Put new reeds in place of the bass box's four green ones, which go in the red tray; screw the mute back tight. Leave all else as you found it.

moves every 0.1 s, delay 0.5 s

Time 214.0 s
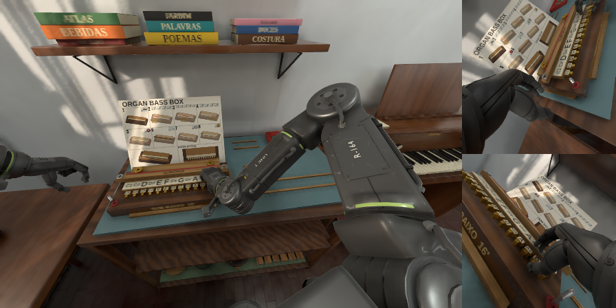C540 R478610341475589539451454574033t513516604i520562605m505562605r492534555l482533550e557536329 L383592326500600500450500413032t512483604i520438605m505439605r492466555l482468550e376546233 E476540

R511473496481519492500e495463488 L524506527500473500500
R514476504479524491500e496464488 L527506531501469500500
R517481521480523492500e505475489 L527506530501469501500
R520486536482518494500 L524505527501473501500
R522491546486513496500 L519504521501480501500
R520494546490508498500 L514502514501486500500e512491519
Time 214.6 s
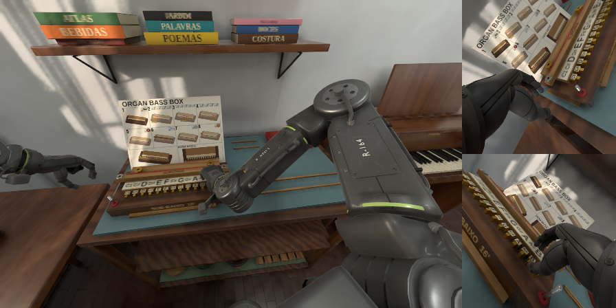C540 R480606338480592535454460579033t513516604i520562605m505562605r492534555l482533550e559533327 L386593330500600499462500407032t512483604i520438605m505438605r492466555l482468550e377545236 E476540

R516497537493505498500e513509501 L508501507501492500500
R511498526495503499500e507507501
R507499514e503505501
hold
R501498501501501500500
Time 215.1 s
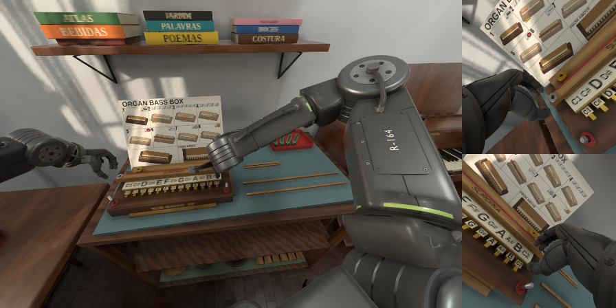C540 R488597347499600507480493598033t513516604i520562605m505562605r492534555l482533550e563524323 L397596343500600499507499400032t512483604i520438605m505438605r492466555l482468550e383538248 E476540

hold
R500499499
hold
hold
hold
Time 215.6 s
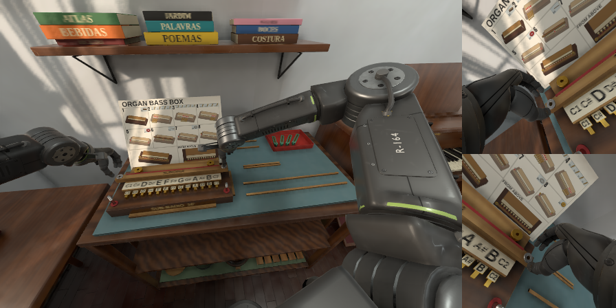C540 R493597358500600499485501599033t513516604i520562605m505562605r492534555l482533550e567526323 L399596345500600500514500401032t512483604i520438605m505438605r492466555l482468550e385536250 E476540

hold
R500500499
hold
hold
R500499498
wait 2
R501506499 L501506499
R501512500 L501513499
R502519500 L501519499
